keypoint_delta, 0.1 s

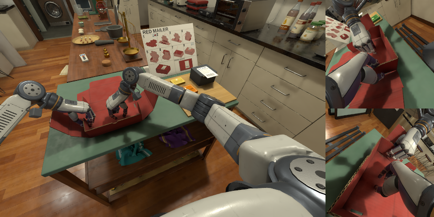R -211 491 421, -1 100 1, -92 0 -40, 13, tips 15 27 124, 15 67 125, 7 43 74, -9 40 66, -21 39 60. L -333 473 357, 8 99 -13, -88 0 -48, 0, tips 16 -40 124, 22 -52 124, 4 -53 127, -13 -47 122, -27 -49 109. Base. Camera 1288, 0 72 69, 100 0 0

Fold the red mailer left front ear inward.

R500511501505499500497500496t501499501i499503501m500500500l500500500 L497514509500500495500500496t502476489i498510496m500513492r500500500l500499500 B500500500
